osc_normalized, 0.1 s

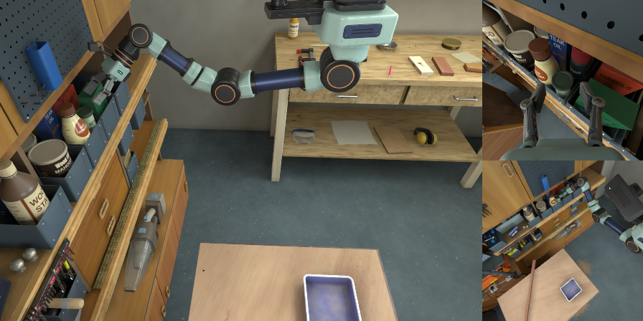R 751 -65 352, 70 40 -59, 50 -87 1, 61. Base. Camera 417 905 930, -10 -73 -68, -99 13 0

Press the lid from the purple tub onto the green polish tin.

[-0.100, -0.063, 0.030, 0.000, 0.000, 0.000, -1.00, 0.000, 0.000, 0.000]
